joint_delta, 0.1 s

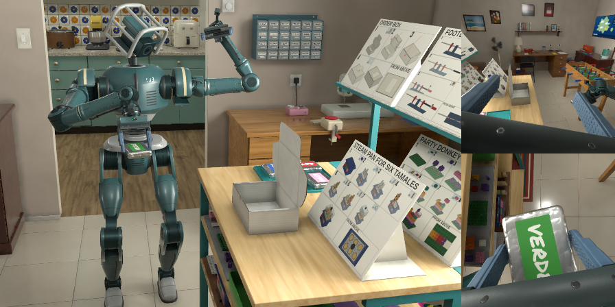R joints 77 17 -64 94 -126 98 54, 545 -30 153, 45 8 -89, 19 -98 1, 91. L joints 38 88 68 125 -69 100 25, 178 349 535, 98 -20 -7, -21 -95 -21, 110. Torso joints 362. Base. Camera 2419 -130 739, -92 23 -31, 23 97 2

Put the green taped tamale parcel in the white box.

R500500500499500500500498 L500500500500500500500500 B516487524
